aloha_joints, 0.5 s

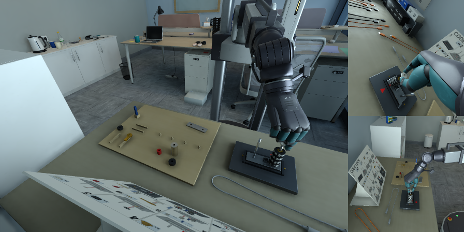R joints -12 85 75 19 -52 -24, 670 195 120, -5 7 -100, 87 50 0, 0, tips 15 36 122, 16 64 123, 7 32 73, -8 29 67, -17 31 59. Torso joints 690. Base. Camera 1068 87 443, -70 -40 -59, -46 89 -6
[-0.202, 1.478, 0.075, 0.331, -0.907, -0.422, 0.00, 0.015, 0.036, 0.122, 0.016, 0.064, 0.123, 0.007, 0.032, 0.073, -0.008, 0.029, 0.067, -0.017, 0.031, 0.059, 0.690, 0.000, 0.000, 0.000]

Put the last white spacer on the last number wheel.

[-0.199, 1.477, 0.074, 0.335, -0.905, -0.427, 0.00, 0.017, 0.044, 0.120, 0.017, 0.059, 0.122, 0.007, 0.032, 0.074, -0.008, 0.029, 0.065, -0.017, 0.031, 0.060, 0.690, 0.000, 0.000, 0.000]
